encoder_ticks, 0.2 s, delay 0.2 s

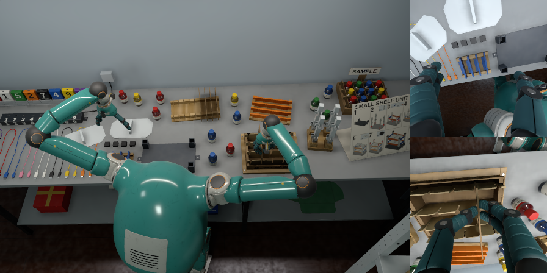R joints 117 113 -77 124 112 -85 -66, 397 -357 116, 4 10 -99, -25 97 9, 0, tips 0 -8 145, 12 7 146, -12 7 146. L joints 75 132 -11 126 -41 98 -49, 294 326 248, 0 0 -100, 0 -100 0, 126, tips 0 75 145, 12 -74 147, -12 -74 147. Torso joints 346. Base. Camera -523 -407 1551, 54 19 -82, 26 -96 -5
3381,3339,1176,3461,3323,1078,1296,0,0,-8,145,12,7,146,-12,7,146,2899,3547,1923,3484,1585,3164,1489,126,0,75,145,12,-74,147,-12,-74,147,346,0,0,2048

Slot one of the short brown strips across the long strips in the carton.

3366,3347,1167,3475,3311,1102,1293,0,0,3,139,12,-3,142,-12,-1,143,2899,3547,1923,3484,1585,3164,1489,126,0,75,145,12,-74,147,-12,-74,147,346,0,0,2048
